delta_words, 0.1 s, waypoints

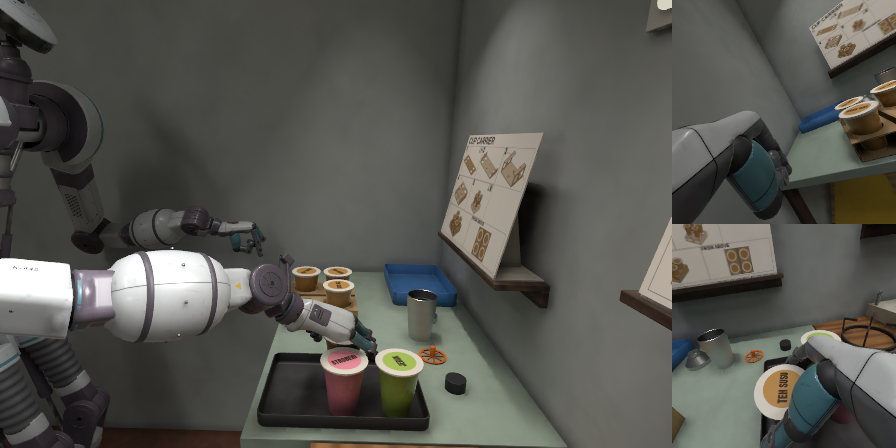R 26 443 775, 23 79 57, 92 1 -39, 108, tips 21 -6 153, 30 122 154, 6 122 155. L -277 412 1348, 52 85 10, -79 53 -31, 0, tips 30 -54 100, 26 -60 154, 8 -55 93. Base. Camera 1335, 0 22 98, 100 -2 0

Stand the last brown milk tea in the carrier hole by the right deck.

R close 1t500502500i500498500m500499500 L near 1t500500500i500500500m500500500 B500500500
